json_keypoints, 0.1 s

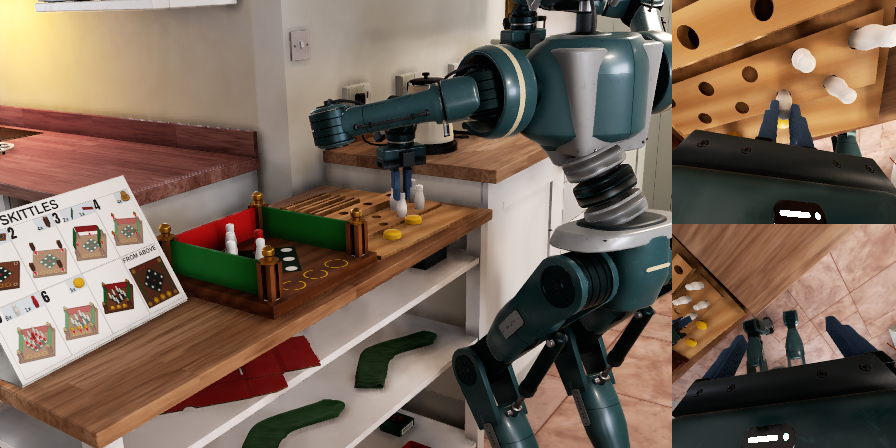R 389 -150 1048, 0 0 -100, 0 -100 0, 110. L 389 214 802, 0 0 -100, -13 -99 0, 16. Base. Camera -1144 1167 1295, 85 -43 -30, -46 -89 -4
{"right": {"points": [389.0, -149.9, 1168.5, 389.0, -84.9, 1048.5, 388.9, -214.9, 1048.5]}, "left": {"points": [388.6, 214.2, 921.6, 386.6, 196.2, 801.6, 391.0, 231.6, 801.5]}, "base": [0.0, 0.0, 0.000]}

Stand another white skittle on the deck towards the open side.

{"left": {"points": [388.6, 214.2, 926.6, 387.0, 199.1, 806.6, 390.7, 228.6, 806.6]}}
